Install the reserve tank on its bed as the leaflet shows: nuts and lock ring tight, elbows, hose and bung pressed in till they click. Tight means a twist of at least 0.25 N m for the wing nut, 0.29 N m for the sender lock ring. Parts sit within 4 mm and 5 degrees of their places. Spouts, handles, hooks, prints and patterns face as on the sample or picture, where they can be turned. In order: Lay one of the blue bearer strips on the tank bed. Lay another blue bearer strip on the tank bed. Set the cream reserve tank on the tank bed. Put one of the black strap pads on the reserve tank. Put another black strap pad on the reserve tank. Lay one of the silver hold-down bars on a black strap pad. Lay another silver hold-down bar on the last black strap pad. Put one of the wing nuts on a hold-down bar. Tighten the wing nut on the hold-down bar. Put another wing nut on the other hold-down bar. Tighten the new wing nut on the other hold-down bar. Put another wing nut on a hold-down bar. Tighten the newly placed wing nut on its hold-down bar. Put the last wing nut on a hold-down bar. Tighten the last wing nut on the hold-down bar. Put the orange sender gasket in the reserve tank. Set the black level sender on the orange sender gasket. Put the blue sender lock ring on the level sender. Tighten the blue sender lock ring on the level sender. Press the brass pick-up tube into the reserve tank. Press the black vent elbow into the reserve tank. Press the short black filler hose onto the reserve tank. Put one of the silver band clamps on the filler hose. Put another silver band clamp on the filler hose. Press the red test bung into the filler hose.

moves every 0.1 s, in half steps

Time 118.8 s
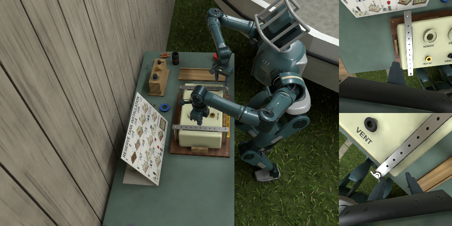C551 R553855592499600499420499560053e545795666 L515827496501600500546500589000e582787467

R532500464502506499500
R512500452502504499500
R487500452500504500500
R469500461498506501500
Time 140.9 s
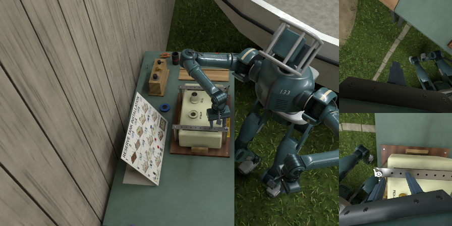C551 R539854513499600499401499485053e504795579 L596827405501600500479500598000e666787426

R551500500501504502500
R544500475503504500500
R527500457500506500500
R500500449499506498500
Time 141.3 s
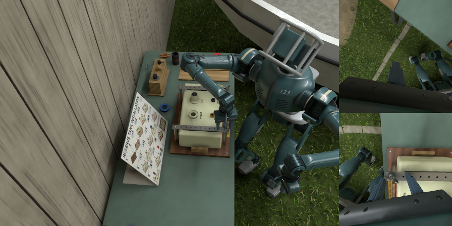C551 R546854508498600500401498488054e506794571 L596827405501600500479500598000e666787426

R479500452499506498500
R460500476500506500500
R449500500500506500500
R455500526498506501500
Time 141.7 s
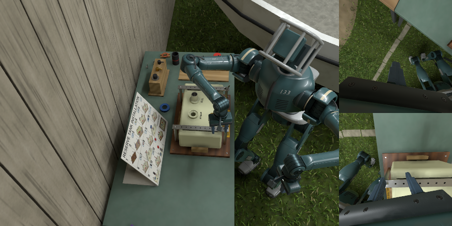C551 R538854504499600500400499493054e506795570 L596827404501600500479500598000e666787426

R472502545498506501500
R497500554500506500500e496498552
R517500550500506500500e500492538
R538500531500506500500
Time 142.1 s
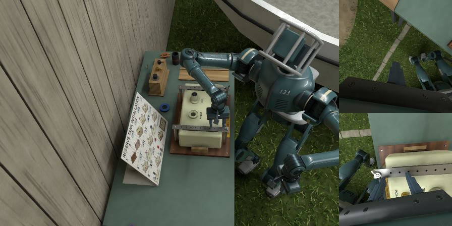C551 R539854514499600499400499497053e504795580 L596827405501600500479500598000e666787426

R549500507501506502500
R546500481503504500500
R533500461502504499500
R507502451500506497500
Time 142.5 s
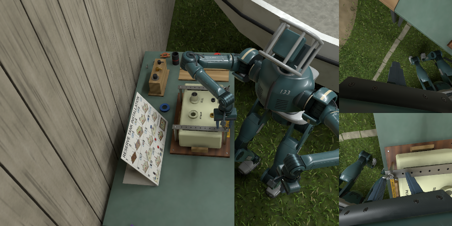C551 R546854509499600500400499501054e506793573 L596827405501600500479500598000e666787426

R484502451499506498500
R462500469500506500500
R450500492500506500500
R455500521498506501500
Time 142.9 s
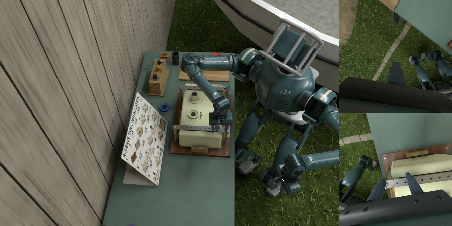C551 R539854505500600500400499506054e506794570 L596827404501600500479500598000e666787426

R469500541498506501500
R491500553500506500500
R513502551500506500500
R536502538501506502500e501492514
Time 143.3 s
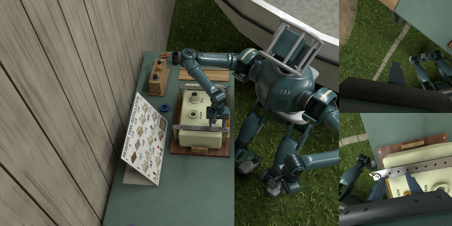C551 R538855515499600499401499511053e504796581 L596827405501600500479500598000e666787426

R548500515501506502500e504484486
R547500485502504499500
R535500464500504497500
R514500453499506498500
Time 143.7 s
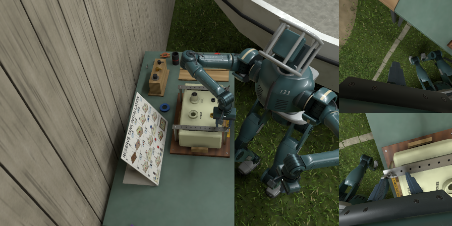C551 R546855511499600500401499515053e505793575 L596827405501600500479500598000e666787426

R491500451500506500500
R473500460500506500500
R471500480
R508504509
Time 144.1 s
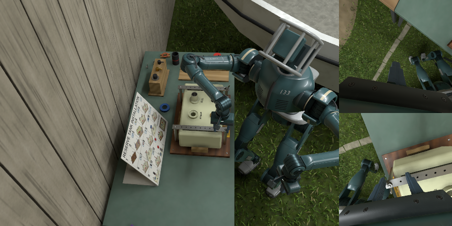C551 R542855505499600500402499518054e506794570 L596827404501600500479500598000e666787426

R546508532498502501482
R545508528
R519508511500500500500
hold
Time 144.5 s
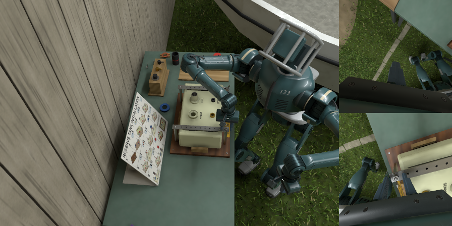C551 R549857509499600500402499518036e506794570 L596827404501600500479500598000e666787426

hold
hold
R500500500500500500464
hold
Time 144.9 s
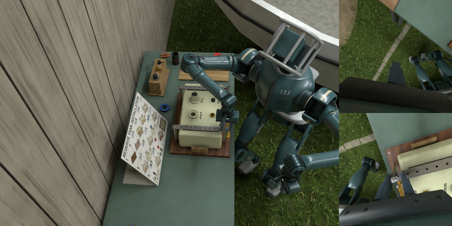C551 R549857509499600500402499518026e506794569 L596827404501600500479500598000e666787426

hold
hold
hold
hold
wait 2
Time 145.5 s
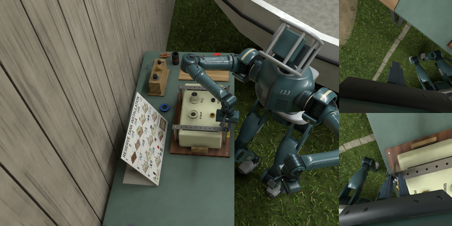C551 R549857509499600500402499518016e506794569 L596827404501600500479500598000e666787426

R500500500500526500500e501490502
R500500500500554500500
R500500500500564500500
R500500500500564500500
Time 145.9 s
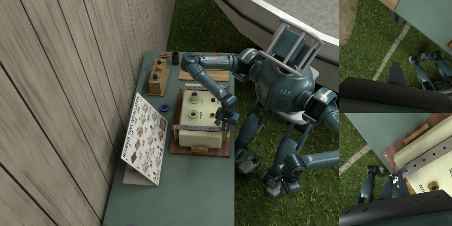C551 R549857509499600500415499552015e506792569 L596827405501600500479500598000e666787426

R500500500500566500500
R500500500500562500500
R502500499500550500500
R502500499500536500500
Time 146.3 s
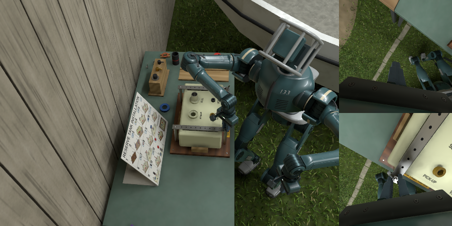C551 R549857509499600500441499581015e507791569 L596827405501600500479500598000e666787426

R502500499500522500500e501490502
R500500500500498500500
hold
hold
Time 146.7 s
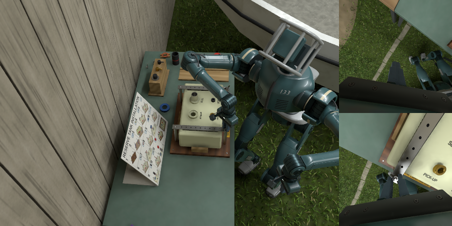C551 R549857509499600500443499582015e507790569 L596827404501600500479500598000e666787426

R500500500500500500500
hold
R500500500500500500519
hold
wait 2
